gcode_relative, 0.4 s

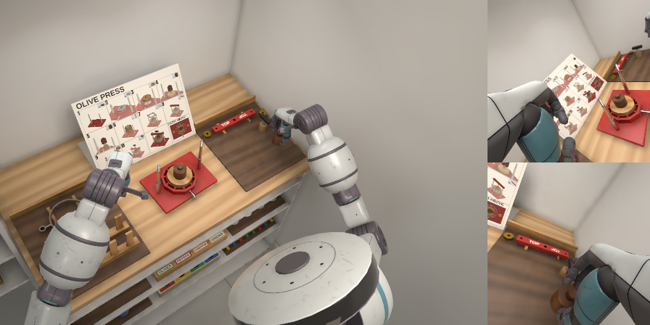R 603 -608 140, 0 -1 -100, 94 -34 0, 40, tips 22 27 153, 34 87 155, 9 86 154. L 654 13 260, 15 -10 -98, -80 57 -18, 14, tips 24 -34 134, 26 -83 135, 8 -54 93. Base. Camera -51 316 1430, 39 -45 -80, -60 -79 15

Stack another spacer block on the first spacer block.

T1 G91 G1 X19.7 Y86.6 Z39.9 A0.0 B0.0 C0.0 S25.1
T2 G91 G1 X0.0 Y0.0 Z0.0 A0.0 B0.0 C0.0 S14.7
